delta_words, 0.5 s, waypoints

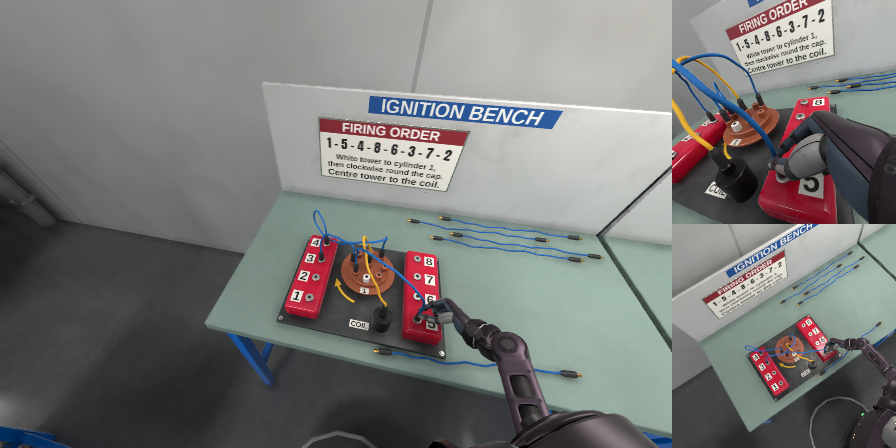R 228 647 307, -81 56 19, 25 3 97, 0, tips 17 29 105, 15 46 106, 6 37 54, -8 34 48, -18 34 44. Base. Camera 1569, 0 71 70, 100 0 0

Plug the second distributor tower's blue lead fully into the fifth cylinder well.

R left 1 down 2 near 1 tipnear 1 open 1t498518492i502484492m500500504r499499501l500499501 B500500500
